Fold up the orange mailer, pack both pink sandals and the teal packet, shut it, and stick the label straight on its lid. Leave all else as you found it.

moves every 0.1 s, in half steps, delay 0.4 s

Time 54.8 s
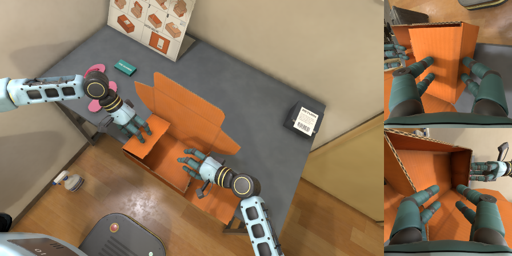C564 R515676303429552548459415531030t518477631i519523631m481523631r481477631e563641201 L472680327546583469430556545050t519533631i519467631m481466631r481534631e375629320

L499544498516500526500r500494499
L499534498515500522500i500505499m500504499
L497524499513500521500t500497500i500506499m500505499r500495500
Rt501495501 L496514501512500517500t500492499i500511498m500510498r500490499
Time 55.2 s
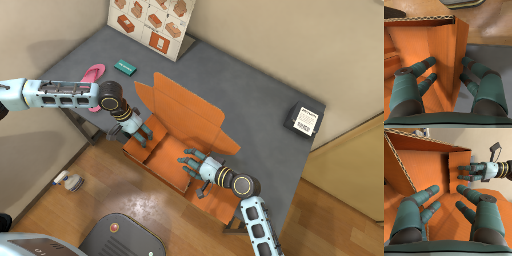C564 R515676303429552548459414531030t518477631i519523631m481523631r481477631e563640201 L473690327529594481421535550042t519530630i519472630m481471631r481530631e383627322

L494508502511500515500t500491499i500511498m500511498r500489498
L494502502508500512500t500491498i500512497m500511498r500488497
L494500502505500509500t500491498i500511498m500510498r500487497
L495500504t500491498i500513497m500512497r500487497
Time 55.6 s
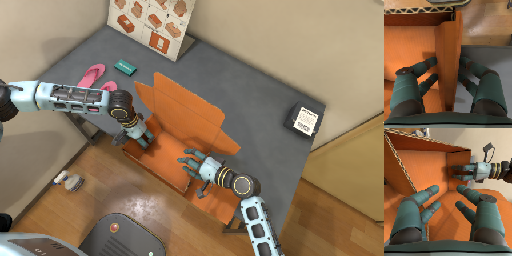C564 R515676303429552548459414531030t518477631i519523631m481523631r481477631e563640201 L472696327517598489417520553036t519527630i519474630m481474630r481526630e389626323

Rt500495501 L491500505i500514496m500513497r500486496
L491502505t500491497i500516495m500514496r500486495
Lt500491497i500517494m500516495r500485495
L493504504t500491497i500519493m500518494r500485494
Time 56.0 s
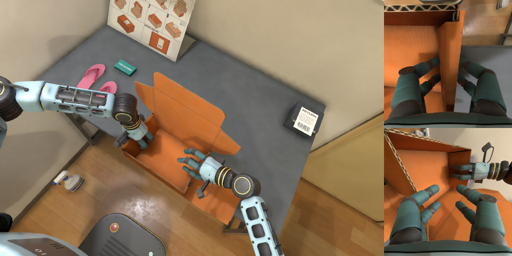C564 R515676303429552548459414531030t519477631i519523631m481523631r481477631e563640201 L471696328509599494416511554025t519521630i519480629m481479629r481521630e392626323

L493504504t500491497i500521492m500520493r500484494
L493506504t500490496i500522491m500521492r500483493
L493508504t500489496i500523490m500522491r500482492
Rr500492501 Li500524490m500523491r500481492
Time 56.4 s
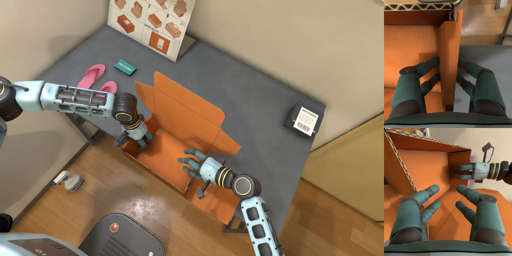C564 R515676303429552548459414531030t519477631i519523631m481523631r481477631e563640201 L471696328509599494416511554022t519518629i519480630m481479630r481518630e392625323

L493508504t500488495i500525489m500523490r500480491
Lm500522491r500480491
Lt500489495r500480490
L498504501t500490495i500517492m500515493r500480490
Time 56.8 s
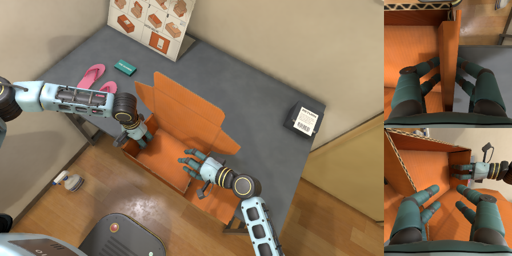C564 R515676303429552548459414531030t519477631i519523631m481523631r481477631e563640201 L471696328509599494416511554021t519517629i519480630m481480630r481517630e391626323

Lt500486495i500518492m500517493r500477489
Rt500496500 Lt500486495i500520491m500519492r500477488
L498498501496500495500t500493498i500510496m500510496r500488495
L496494501491500484500t500501499i500500499m500500499r500501499
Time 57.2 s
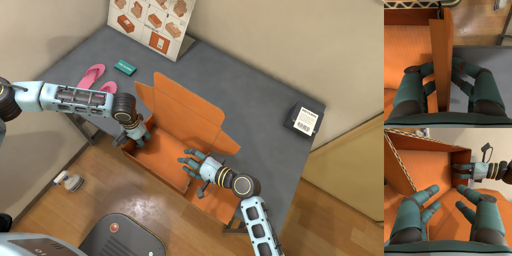C564 R515676303429552547459415531030t519477631i519523631m481523631r481477631e563640202 L470697329508599494416510553004t519512627i519491626m481491626r481511628e391626323

L493490504484500476500t500500499i500501499m500501499r500500499
L490490507482500470500
L490496507484500474500
Rt500495501 L491508505
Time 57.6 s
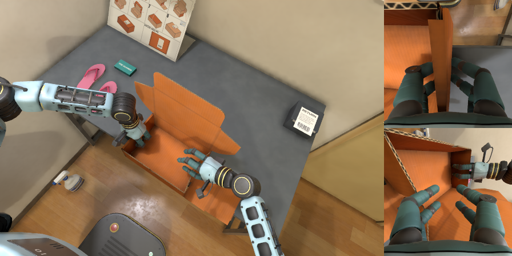C564 R515676303429552548459414531030t519477631i519523631m481523631r481477631e563640201 L470697329509599494416510553004t519511628i519491627m481491628r481511628e391626323

L495516504i500505497m500505497r500499500
Rt500494501 L497520503i500506497m500506497
Rr500491501 L497520503i500507497m500506497
Li500507497m500507497
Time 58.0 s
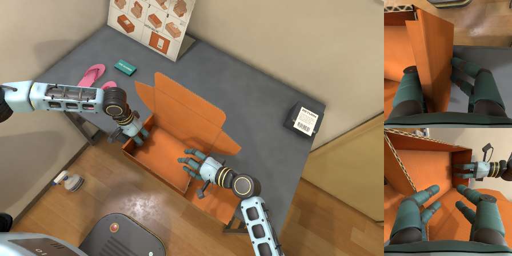C564 R515676303429552548459414531030t519477631i519523631m481523631r481477631e563640201 L469696329522596486419526552008t519512627i519488628m481487628r481512627e383628322

Rr500491500 L495502506501500502500t500505500i500502497m500502497r500505500
L495474510501500504500t500506500m500501497e505482503
L495440512500500500500r500505500
L499410509493500492500t500501500r500502500
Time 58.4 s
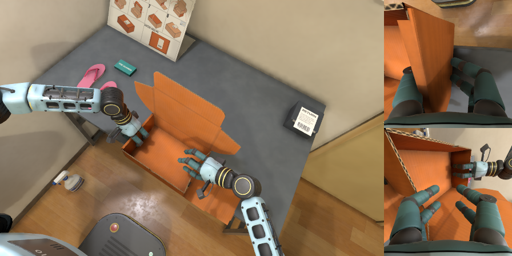C564 R515676303429552548459414531030t518477631i519523631m481523631r481477631e563640201 L469698329525595484420530551007t519512627i519488627m481488627r481512628e382629322

L497400505487500479500t500499500r500500501
Rt501495500r500489502 L495408504480500469500t500498500m500505498r500499500
L486430509479500467500m500506498
L478458515480500470500
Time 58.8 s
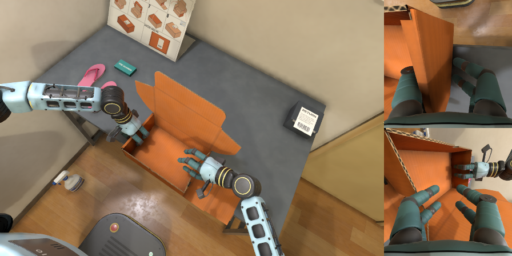C564 R515676303429552547459414531030t518477631i519523631m481523631r481478630e563641202 L469695330524596484419528552015t519517627i519486627m481485627r481516628e383628322

Rt501494501r500487503 L474486518485500479500i500505497m500506498
L483506514i500505498m500506498
Rr500488502 L492518507t500497500
L498524501m500506498r500496500
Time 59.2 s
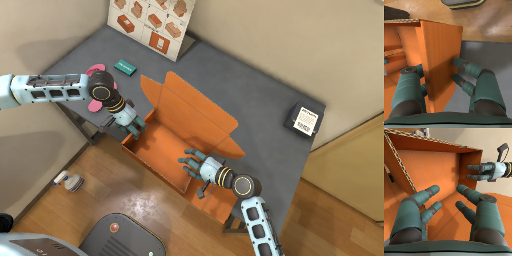C564 R515676303429552548459414531030t518478631i519523631m481523631r481479630e563641201 L469681330536590477424543549013t519515627i519486626m481485627r481516628e376626320

Rt500498501 L499528498t500495500i500505498m500506498
R496510501t500499501 L501528497t500495499r500495499e497504499
Rr500493501 L503522497t500494499r500494499
Rt500499500 Lt500493498i500503499
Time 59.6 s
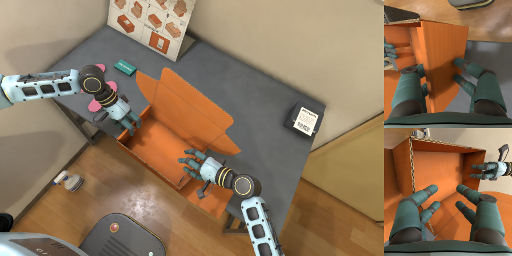C564 R515676303429552548459415531033t519474631i519523631m481523631r481476631e563641201 L466680333542586472427551546015t519518627i519487626m481486627r481518628e372627319

Rt500499500r500494501 Lr500493498
Rt500499500r500495501 Lt500492498i500502499m500503498r500492498
Rt500499500
Rt500499500r500495501 Lt500492498i500502500r500492498
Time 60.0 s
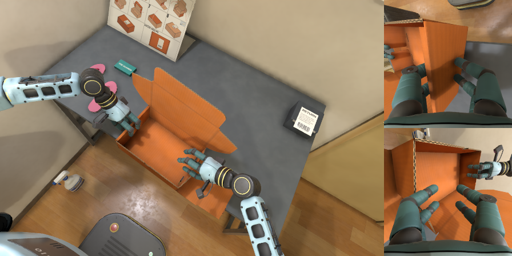C564 R515676303429552547458415532032t519475632i519523631m481523631r481474632e563641201 L465684333543586472428552546014t519518628i519488626m481488626r481519629e372628319

Rr500495501 L505496496t500491498i500502500m500503499
Rr500496501 L494474502t500491497i500502500m500503499r500492497
L487452506i500502499m500503499r500491497
L498454501i500502499
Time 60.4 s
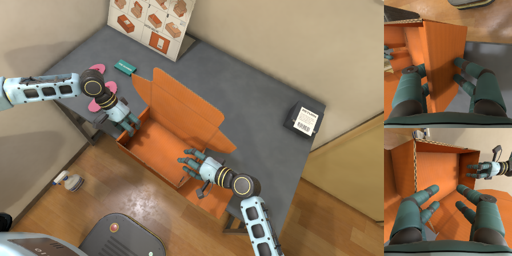C564 R515676303429552547459415532030t519477631i519523631m481523631r481475632e563641201 L465685333543585471428552546013t519517628i519488626m481488626r481518629e372628319

Rr500495500 L512470492t500492497r500492497
Rr500496500 L519494486i500505498
Rr500497500 L515510487t500491497i500506497m500507497
L508522491m500508497
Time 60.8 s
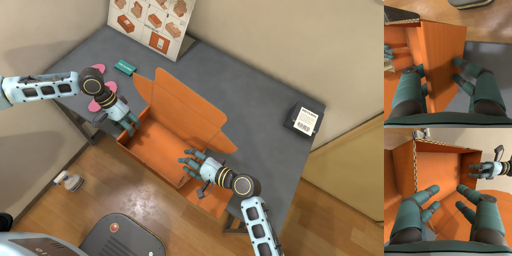C564 R515677303429552548459415532030t519477631i519523631m481523631r481476632e563641201 L464682333543586471428552546014t519516628i519486627m481485627r481516628e371628318

Rr500499500 L505528494i500507497m500508496r500491497
Rt500497500r500500499 L503530497t500491497m500508496
Rr500501500 L503528497t500490497m500508497
hold
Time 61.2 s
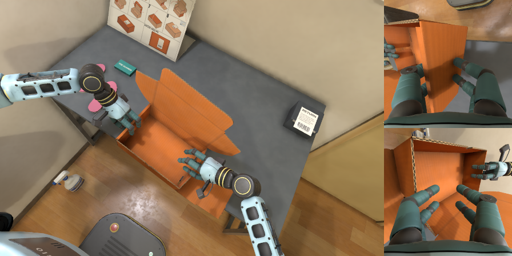C564 R515677303429552548459414532030t519477631i519523631m481523631r481474632e563641201 L466680333541587472427550547015t519516627i519485628m481484628r481516628e372627319

Rt500496501 L505510494i500505498
Rr500499500
hold
Rt500496501
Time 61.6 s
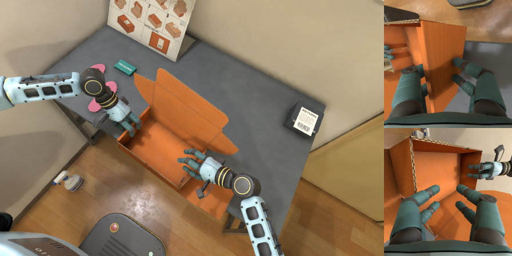C564 R515676303429552547459415532029t519478631i519523631m481523631r481475631e563641201 L465684333543586472428551546012t519516627i519487626m481486626r481516628e372628319

hold
R494508502t500496501r500498501 L503508497499498496500
R486508509 L501516497496498493500t500491496
R477508513 L500528500492498488500m500507498
R472510517r500497501 L498536501489500485500
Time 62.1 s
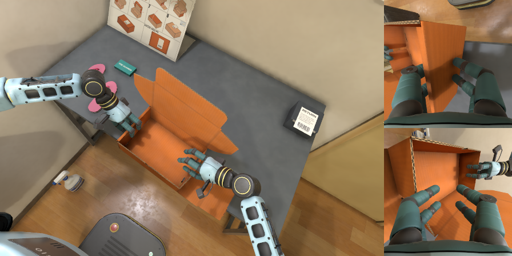C564 R515676303429552547459415532030t518477631i519523631m481523631r481478631e563641201 L466685333543586472428552546012t519515627i519487626m481486626r481516628e372629319

R474512516r500496501e494508521 L496538501489500485500i500504499
R481512512t501495501r500495501e495504518 L498534501491500486500t500491497
R488512508r500494501 L500522500504500507500t500505501i500489503m500492502r500507501
Rt501495500r500493501 L505510503528504542500t500510503i500483504m500486503r500512502e546470519
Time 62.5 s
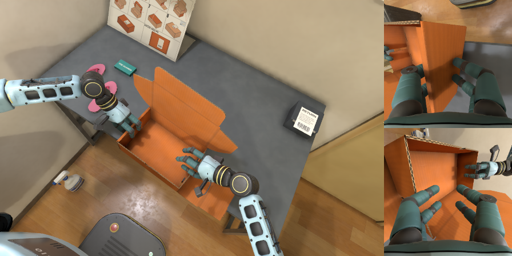C564 R513676305429552547459415532030t518477631i519523631m481523631r481479631e563641203 L465687333546584470430555545012t519515627i519487626m481486627r481515628e371630318

Rt501495500r500492501 L509498503542506562500t500514504i500480504m500482504r500516503
L508494504543504564500t500514503m500485502r500514502
Rr500491501 L506492505533500546500i500493501m500491501
Rt500494501 Lt500505501r500505501
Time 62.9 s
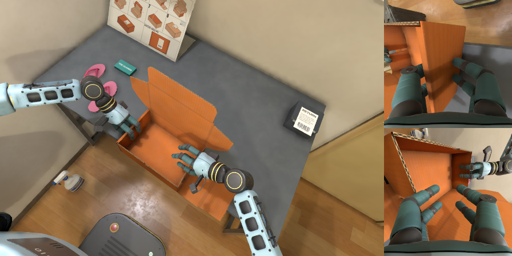C564 R510676307429552547459415532030t519477631i519523631m481523631r481480631e562640205 L465692334548582468432558544017t519517627i519483628m481484628r481517628e370633318

Rr500490501
Li500499500
Rr500490501 Lt500501500
hold
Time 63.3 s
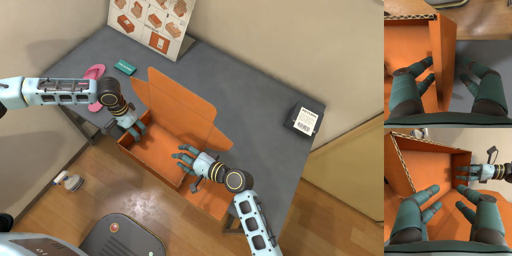C564 R510676307429552547459415532029t519478631i519523631m481523631r481479631e562641206 L465692334519597486420524555049t519532631i519467631m481467630r481532631e381626322

Rr500490501
hold
Rr500490501
hold
Rr500490501 L500494500499500498500t500495500i500505501m500505501r500494500
Rr500489501 L499468504491502486500i500505501r500490500
L497438511481502472500t500495500i500505500m500505500r500495500
L490424516474500462500t500495500i500506500m500505500r500494500
L486426517471500461500t500497500i500502500m500502500r500499500
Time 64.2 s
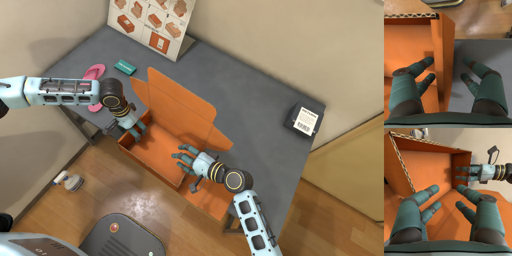C564 R510676307429552548458415532030t519477631i519523631m481523631r481478631e562641206 L465692335517598488419521555052t519534631i519466631m481467631r481534631e383625322

R500512500 L478452517477500465500t500492498i500513497m500513497r500486497
Rt500495500 L475476520482500474500t500497500i500503500m500503500r500498500
L479502515t500490497i500515496m500514496r500486496
L490516507t500501501i500497501m500497501r500504501
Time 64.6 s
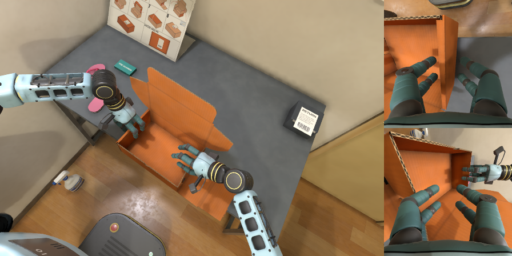C564 R510676307429552548458415532030t519477631i519523631m481523631r481477631e562641206 L465684336528594481422534553040t519528631i519472631m481472631r481527631e378625321

L496526501e497502499
L500530500
Rt500495501 L502530499t500502500
L504532499m500498501
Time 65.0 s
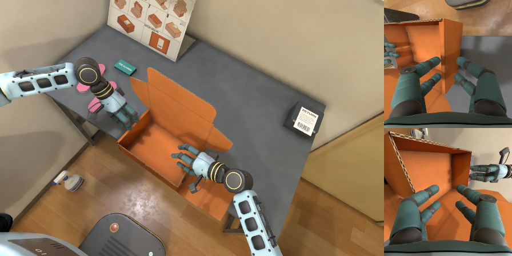C564 R510676307429552548458415532030t519477631i519523631m481523631r481477631e562641206 L461678338543585471429552548025t519522630i519480630m481480630r481519630e371627318

L505530496
Rt500496501 L505526496
Rr500493501 Lm500502501
Li500504501m500503501
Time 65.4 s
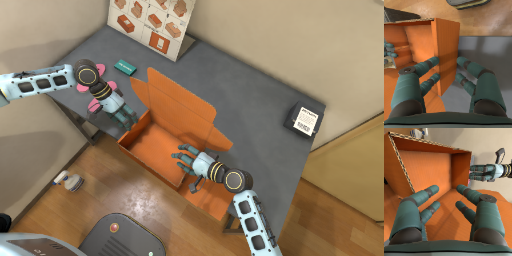C564 R510676307429552548458415531031t518476631i519523631m481523631r481476631e562640206 L460681339544584470430554548032t519524631i519476631m481476630r481523631e370628318

Rr500494501 Li500505501m500504501
Li500506501
Rt501497501 L507508496m500505501
Rt501497500r500495500 L507480496i500507500m500505501
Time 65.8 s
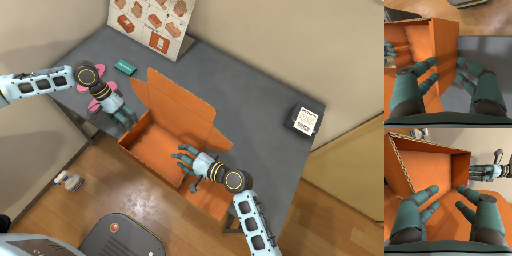C564 R509676307429552548458415531031t518476631i519523631m481523631r481475631e562640206 L460682339545584470431555547035t519524631i519473631m481473631r481524631e370628318

L507468496i500507500m500506501
L505470496i500506500
Rr500493501 Li500501500m500501500
Li500497500m500498499
Rt500495501
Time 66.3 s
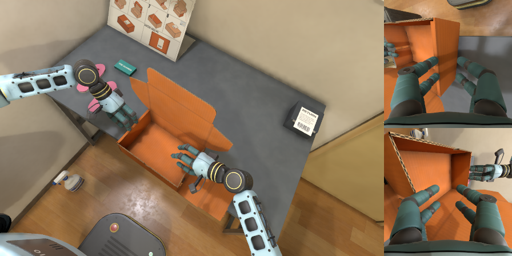C564 R510676307429552547458415531030t519477631i519523631m481523631r481477631e562641206 L461681339545584469430554547031t519524631i519476631m481476631r481524631e370628318

hold
Rt500495501 L501494497t500499500i500499500r500499500
R500506500 L497466490497490503500
R500496500 L492438481492478507500
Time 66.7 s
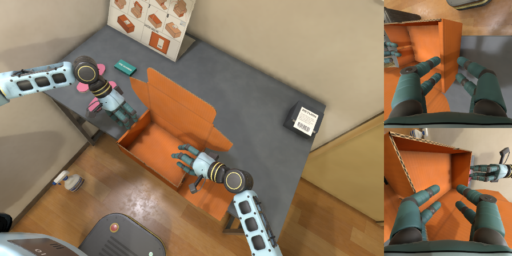C564 R510676307429552548459415532029t519478631i519523631m481523631r481477631e562640206 L461678339543585470430553548030t519524631i519478631m481478631r481524631e370627318

R500470500 L485440465486458515500
R506446494t500496500e501496497 L478460450477440522500e463476482
R536442466t500500499r500499501e511476461 L473484439473428527500
R567456433t500496500i500507500m500507500r500497500 L471494434471422528500
R593476407503502501500t500491500i500513500m500513500r500493499 L476500434471422530500
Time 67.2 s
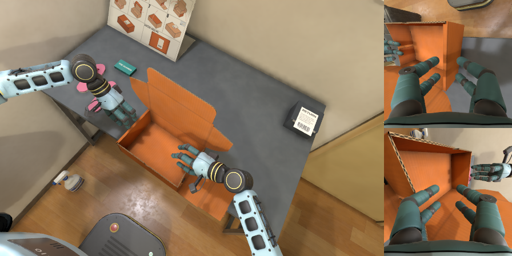C564 R510676307429552547459415532031t519476631i519523631m481523631r481476631e562640206 L460674338543585471427552544030t519523631i519476631m481477631r481523631e369625318

R601494392502502499500 L482502436470420530500
R596514383499506498500 L492506442470420530500
R586530377499508496500 L502508447469420528500
R576542372499512496500i500501500m500501500 L519512452471420530500
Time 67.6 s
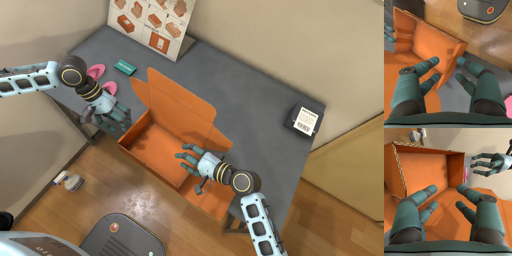C564 R514668303429551548460414531036t519473631i519524631m481524631r481471632e564637201 L457669330542587475411545508030t519523631i519476631m481477631r481523631e363622314

R571548369499512496500 L533518456471422528500e540486521
R569552370498512494500 L546528459471424528500
R569554370498512494500 L551540461474430525500
R568558374498512494500 L548560466483450518500
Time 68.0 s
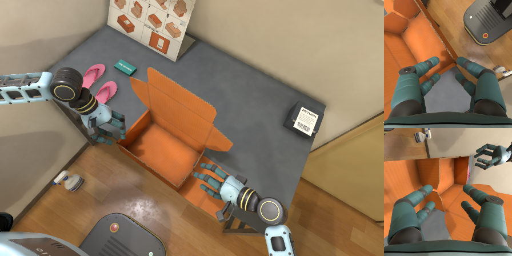C564 R530669286431551551460414532055t519464631i519535631m481535631r481465631e564634181 L455670320538590479412527461030t519523631i519476631m481477631r481523631e360621313

R564568382499512496500 L539576471t500495500i500505500m500504500r500495500
R553594408499508498500 L529574479
R539612438500504500500 L519560486t500495500i500505500m500504500r500495500
R523592466 L510538491t500495500i500505500m500504500r500495500
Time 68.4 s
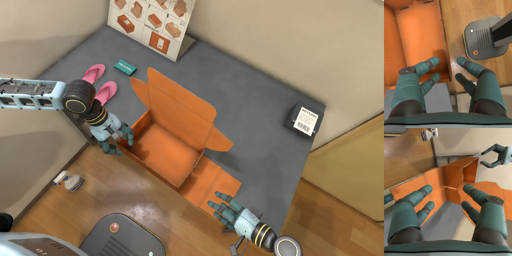C564 R541677265436553555461415535055t519464631i519535631m481535631r481464631e559627163 L461674314532592479434506425030t519523631i519476631m481477631r481523631e367620317

R510556484 L503522497t500495500i500505500m500504500r500495500
L499508498t500495500i500505500m500504500r500495500
Lt500495500i500505500m500504500r500495500
Lt500495500i500505500m500504500r500495500
